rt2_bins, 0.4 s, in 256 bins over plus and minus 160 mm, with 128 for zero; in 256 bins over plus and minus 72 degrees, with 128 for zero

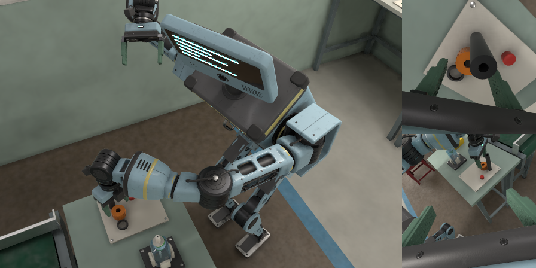R 316 -279 366, 52 60 -60, 68 -72 -13, 110. L 610 -49 68, 1 0 -100, -99 -15 -1, 64. Base. Camera 822 595 1109, -44 -50 -74, -76 65 1

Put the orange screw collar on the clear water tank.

0 128 128 128 128 128 128 0 129 130 101 128 128 128 115 128 128 128
